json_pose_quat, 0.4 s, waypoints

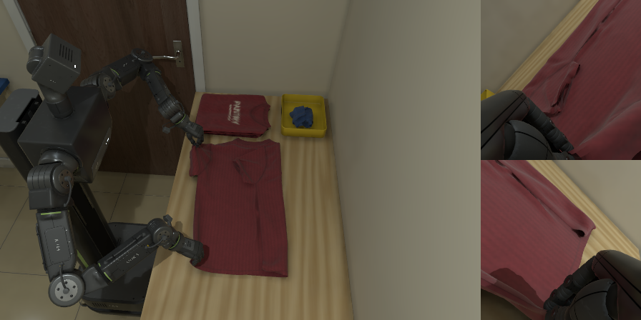R 466 -244 63, -2 0 -100, 100 3 -2, 0, tips 13 35 105, 20 43 106, 3 43 106, -10 39 102, -23 40 92. L 401 239 106, 2 0 -100, -99 15 -2, 0, tips 10 -32 105, 14 -43 105, 1 -40 107, -11 -38 102, -23 -40 92. Base. Camera 663 -822 1265, -5 65 -76, 100 8 1
{"right": {"position": [0.466, -0.244, 0.063], "rotation": [0.005, -0.697, -0.717, 0.008], "gripper": 0.000, "thumb": [0.013, 0.035, 0.105], "index": [0.020, 0.043, 0.106], "middle": [0.003, 0.043, 0.106], "ring": [-0.010, 0.039, 0.102], "little": [-0.023, 0.040, 0.092]}, "left": {"position": [0.401, 0.239, 0.106], "rotation": [0.006, -0.650, 0.760, -0.008], "gripper": 0.000, "thumb": [0.010, -0.032, 0.105], "index": [0.014, -0.043, 0.105], "middle": [0.001, -0.040, 0.107], "ring": [-0.011, -0.038, 0.102], "little": [-0.023, -0.040, 0.092]}, "base": [0.000, 0.000, 0.000]}

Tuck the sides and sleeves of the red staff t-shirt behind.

{"right": {"position": [0.516, -0.241, 0.083], "rotation": [0.045, -0.695, -0.716, 0.048], "thumb": [0.016, 0.059, 0.094], "index": [0.016, 0.028, 0.099], "middle": [0.004, 0.036, 0.102], "little": [-0.023, 0.041, 0.092]}, "left": {"position": [0.494, 0.243, 0.143], "rotation": [-0.025, -0.659, 0.751, 0.028], "thumb": [0.016, -0.055, 0.095], "index": [0.016, -0.030, 0.100], "middle": [0.004, -0.033, 0.102]}}
